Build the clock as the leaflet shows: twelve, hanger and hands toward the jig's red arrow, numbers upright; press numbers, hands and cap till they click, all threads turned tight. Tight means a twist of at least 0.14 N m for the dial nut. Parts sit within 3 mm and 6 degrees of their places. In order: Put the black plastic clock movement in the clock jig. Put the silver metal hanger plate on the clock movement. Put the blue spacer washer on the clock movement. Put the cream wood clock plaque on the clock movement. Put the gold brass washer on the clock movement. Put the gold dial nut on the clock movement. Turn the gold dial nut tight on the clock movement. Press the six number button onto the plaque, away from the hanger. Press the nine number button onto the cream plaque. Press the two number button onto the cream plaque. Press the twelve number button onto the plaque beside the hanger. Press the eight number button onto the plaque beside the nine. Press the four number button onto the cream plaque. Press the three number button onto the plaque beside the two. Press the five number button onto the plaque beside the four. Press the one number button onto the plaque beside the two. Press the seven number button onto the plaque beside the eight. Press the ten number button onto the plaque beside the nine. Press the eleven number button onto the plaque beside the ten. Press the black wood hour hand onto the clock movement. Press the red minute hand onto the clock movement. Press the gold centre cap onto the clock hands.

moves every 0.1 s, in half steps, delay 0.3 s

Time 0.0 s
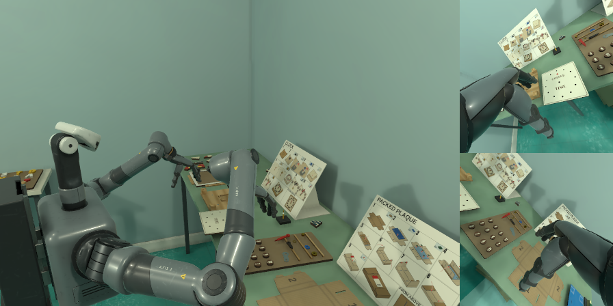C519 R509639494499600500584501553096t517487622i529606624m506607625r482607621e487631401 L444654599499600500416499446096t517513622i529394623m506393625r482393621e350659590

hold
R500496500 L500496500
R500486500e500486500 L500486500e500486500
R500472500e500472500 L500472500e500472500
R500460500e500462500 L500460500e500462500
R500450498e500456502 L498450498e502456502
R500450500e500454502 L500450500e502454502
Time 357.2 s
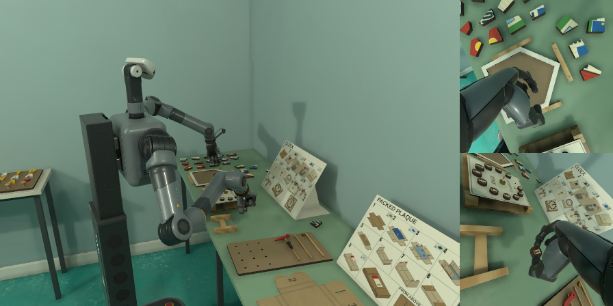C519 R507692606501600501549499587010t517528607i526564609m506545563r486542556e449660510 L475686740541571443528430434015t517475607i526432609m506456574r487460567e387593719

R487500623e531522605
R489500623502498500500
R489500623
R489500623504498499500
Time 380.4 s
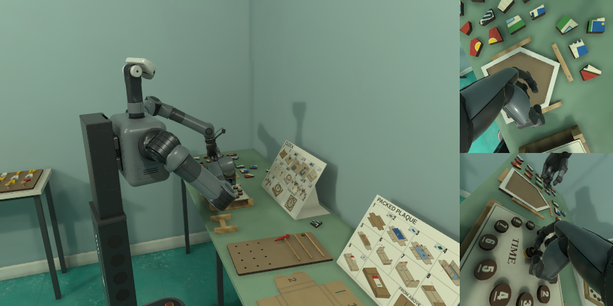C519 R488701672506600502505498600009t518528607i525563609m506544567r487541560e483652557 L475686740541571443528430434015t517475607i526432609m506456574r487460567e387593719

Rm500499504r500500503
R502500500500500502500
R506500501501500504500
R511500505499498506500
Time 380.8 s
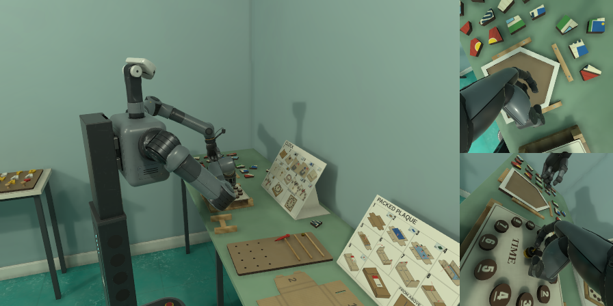C519 R488701672506600502505498600010t518528607i526565609m506544574r487540566e483652557 L475686740541571443528430434015t517475607i526432609m506456574r487460567e387593719

R515500506497496506500
R517502506497496506500
R513504504499498506500
R506504501
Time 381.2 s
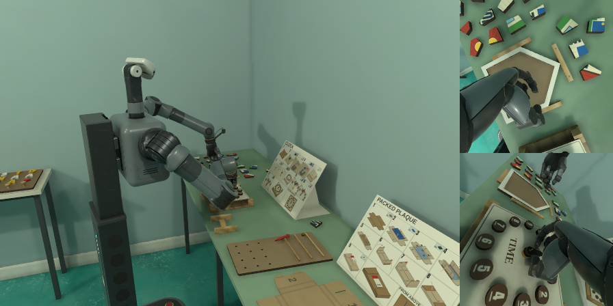C519 R490701673503600501504499600009t518528607i526565609m506543574r487540566e485651559 L475686740541571443528430434015t517475607i526432609m506456574r487460567e387593719

hold
R500500500500498500500
hold
hold
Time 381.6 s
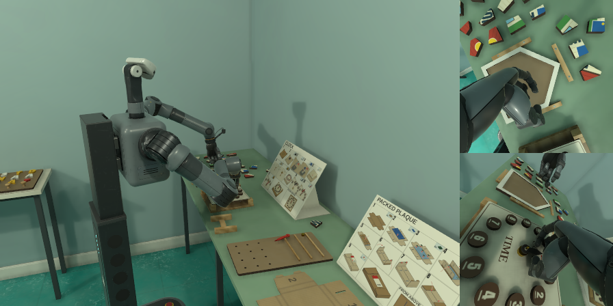C519 R492701673500600501503499600009t517528607i526565609m506543574r487540566e486650560 L475686740541571443528430434015t517475607i526432609m506456574r487460567e387593719

Rt500504500i500495500
hold
Ri500495500
Rt500502500i500495500
hold
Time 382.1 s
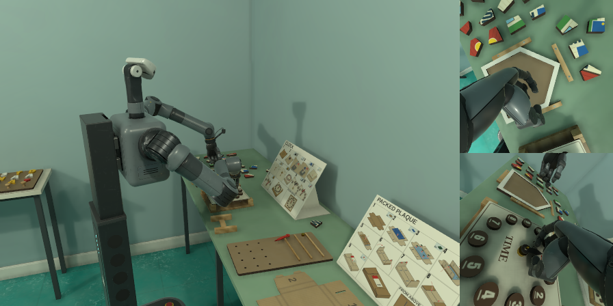C519 R492702674500600500502500600007t517530607i525563609m506543574r487540567e486649560 L475686740541571443528430434015t517475607i526432609m506456574r487460567e387593719

Rt500502500i500499500
Rt500499500i500499499
Rt500502499i500497498m500500498r500500498
Rt501504498i500494497m500500497r500500497
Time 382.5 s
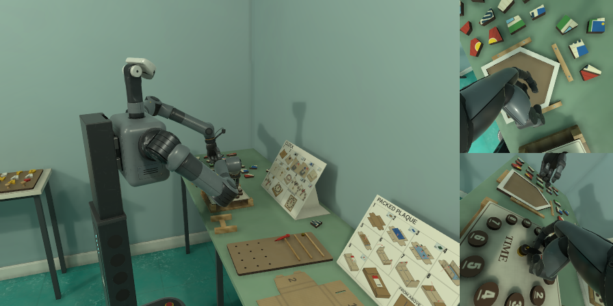C519 R492702673500600500502500600002t517532607i525558609m506543574r487540566e486649560 L475686740541571443528430434015t517475607i526432609m506456574r487460567e387593719

hold
Rt501506498i500494498m500500497r500500497
Rm500500497r500500497
Rm500500497
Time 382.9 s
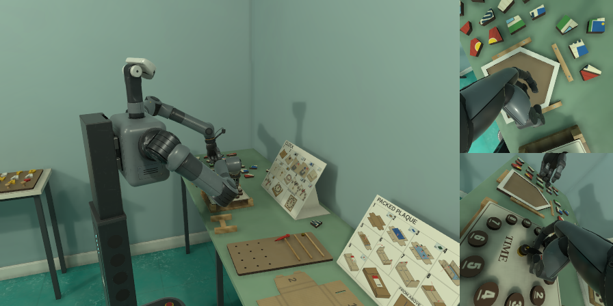C519 R492702673500600500502500600001t517532607i525557608m506543572r487540564e486649560 L475686740541571443528430434015t517475607i526432609m506456574r487460567e387593719

Rm500500497r500500497
Ri500494497m500500497
hold
Rm500500497r500501498
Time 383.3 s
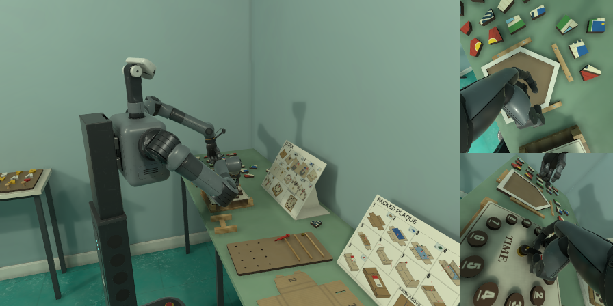C519 R492702674500600500502500600000t517533607i525556609m506543569r487540561e486649560 L475686740541571443528430434015t517475607i526432609m506456574r487460567e387593719

Rt501503499i500497498m500500499r500500499
Rt500500499i500499500m500500501r500500501
Rt500499500i500501500
Rt500498500i500502500
Rt500498500i500502500
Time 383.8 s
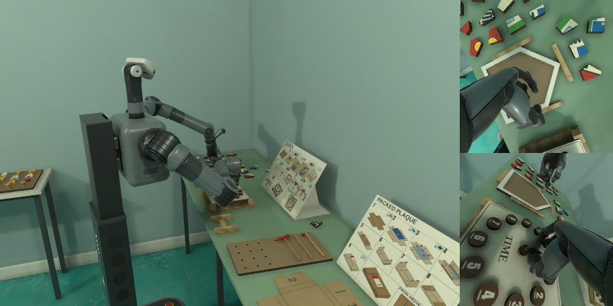C519 R492702674500600500502500600001t517533607i525557609m506543566r487541559e486649560 L475686740541571443528430434015t517475607i526432609m506456574r487460567e387593719

Rt500497500i500503500
Rt500497500i500503500
Rt500499500i500504499m500500504r500500503
Ri500503500m500500506r500499505
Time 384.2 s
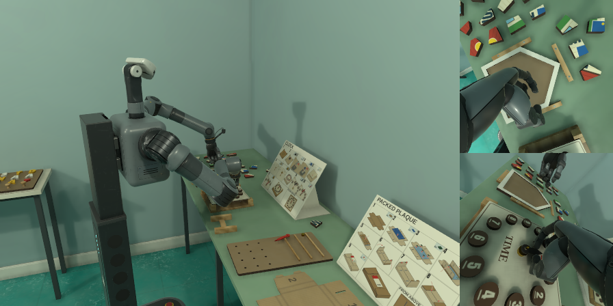C519 R492702673500600500502500600005t517530607i525559609m506544567r487541560e486649560 L475686740541571443528430434015t517475607i526432609m506456574r487460567e387593719

Rt500501501m500500506r500500505
Rm500500504r500500504
hold
R500496500
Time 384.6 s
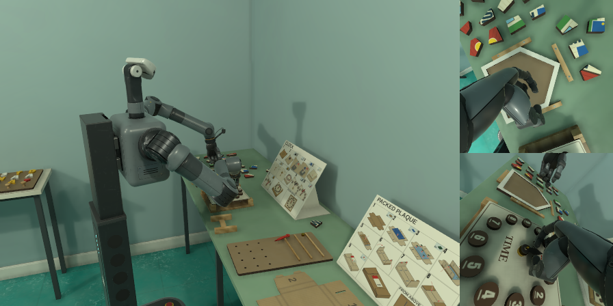C519 R492702673500600500502500600008t517529607i525563609m506543572r487540564e486649560 L475686740541571443528430434015t517475607i526432609m506456574r487460567e387593719

R500490500m500501501
R500486498
R500482498
R500478498
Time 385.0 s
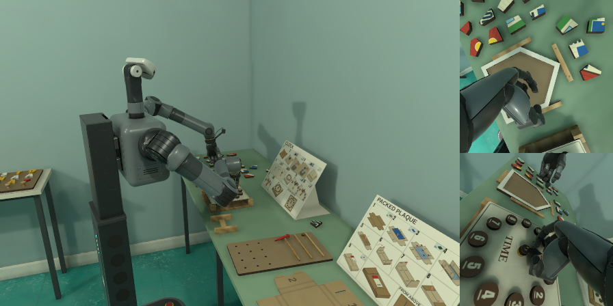C519 R492701674500600500502500600007t517530608i525563609m506543574r487540566e486649560 L475686740541571443528430434015t517475607i526432609m506456574r487460567e387593719

R503480494
R503484492
R503486492
R501490494
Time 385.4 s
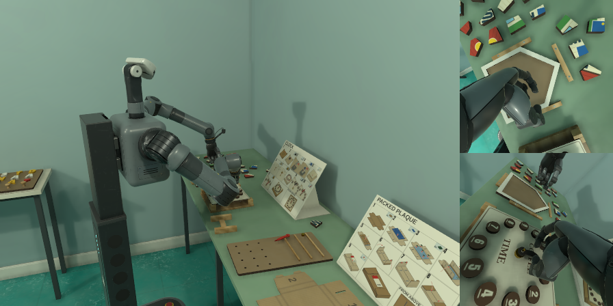C519 R492696673500600501502499600008t517530608i525563609m506544575r487540566e487648559 L475686740541571443528430434015t517475607i526432609m506456574r487460567e387593719

hold
R500500498
hold
hold
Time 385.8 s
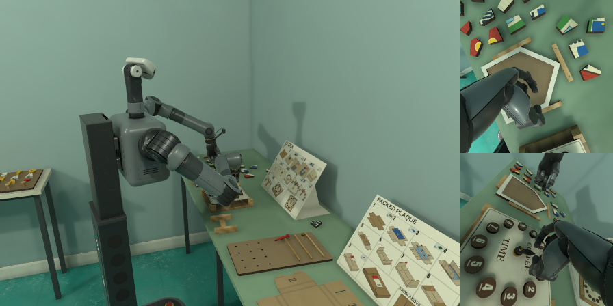C519 R493694671500600500502500600008t517530608i525563609m506544575r487540566e488648558 L475686740541571443528430434015t517475607i526432609m506456574r487460567e387593719

R482500500t500505500i499495500
R466502501t501502499i500497499
R465504499t500501500i500498500
R473506498i500499499
R485512496t500501499i500497499m500500499r500500499
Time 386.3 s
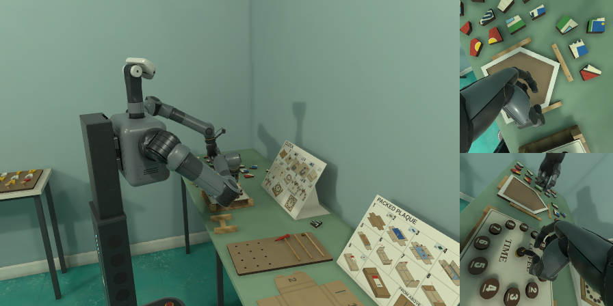C519 R489695671500600500502500600003t517532608i525560609m506544575r487540566e487649557 L475686740541571443528430434015t517475607i526432609m506456574r487460567e387593719

R494514499t500503500i500498500m500499500r500500501
R500512500t500502499i500498499r500500499
R500510500t500501501i500500501m500500501r500500501
R500506500t500501500i500499500m500501500
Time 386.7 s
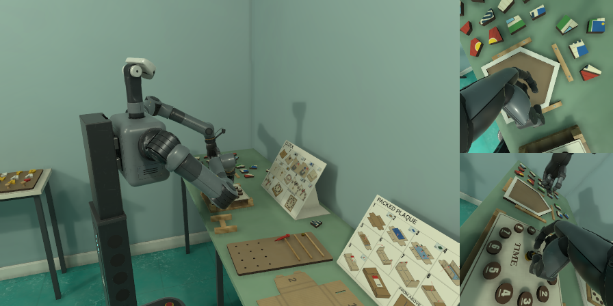C519 R485697671500600500502500600002t517533607i525558608m506544574r487540566e485651557 L475686740541571443528430434015t517475607i526432609m506456574r487460567e387593719

Rt501503499i500497499m500500498r500500499
Rt500501500i500501500m500500499r500500501
Rm500500501r500500501
Rt499499501m500500501r500500501
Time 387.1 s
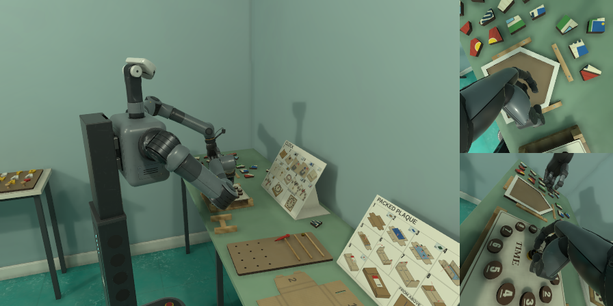C519 R485698671500600500502500600000t518535607i525556608m506544574r487540566e485651557 L475686740541571443528430434015t517475607i526432609m506456574r487460567e387593719

R500502500
R500504500t500499500
R500506500
R500506498
R500510498
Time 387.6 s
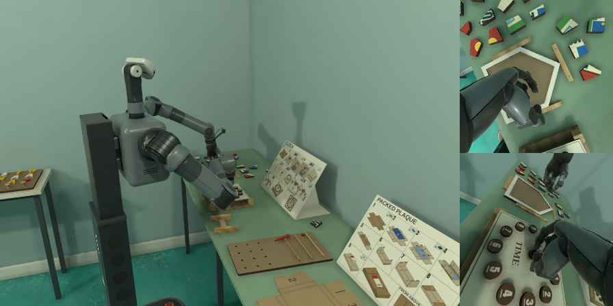C519 R486699671500600500502500600000t517535608i525559609m506544575r487540567e485651557 L475686740541571443528430434015t517475607i526432609m506456574r487460567e387593719

R500514500
R500518498
R500522498t500499501
Rt500502501i500498500m500500499r500500499
